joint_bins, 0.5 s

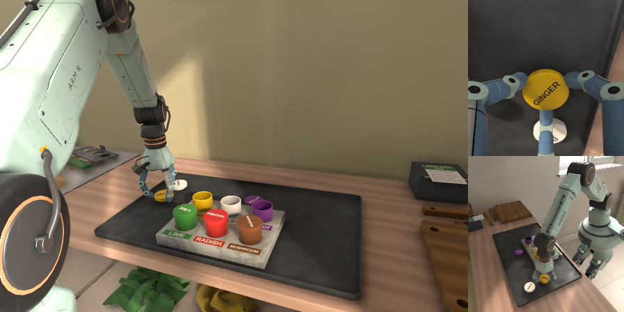R joints -22 40 90 -4 43 -35, 502 210 870, 1 0 -100, 50 87 1, 49, tips 0 -33 146, 28 17 146, -28 16 146. Torso joints 278. Base. Camera -128 -295 1267, 86 37 -35, 38 -92 -5

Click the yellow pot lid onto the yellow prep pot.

149 93 156 132 133 104 62 128 128 128 128 128 128 128 128 128 128 128 128 128
